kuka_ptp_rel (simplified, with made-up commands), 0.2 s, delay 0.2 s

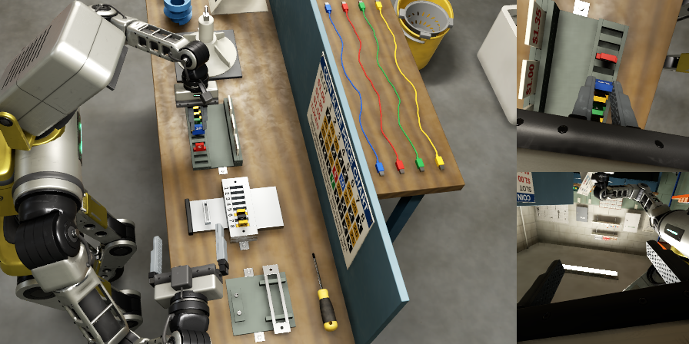R joints 20 31 38 119 -51 103 -45, 300 -255 1195, 11 99 -7, -94 8 -33, 110. L joints 31 57 -38 115 -101 86 -49, 377 220 894, 0 -34 -94, -100 1 0, 21. Torso joints 436. Base. Camera 269 -711 2166, 16 51 -85, 98 -18 8

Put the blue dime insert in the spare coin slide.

R: PTP_REL {A1 -0.05, A2 -0.03, A3 0.04, A4 0.01, A5 0.00, A6 0.03, A7 -0.03}
L: PTP_REL {A1 4.39, A2 -9.60, A3 -3.69, A4 -3.43, A5 -4.79, A6 4.55, A7 5.01}
L: GRIP(0.3)
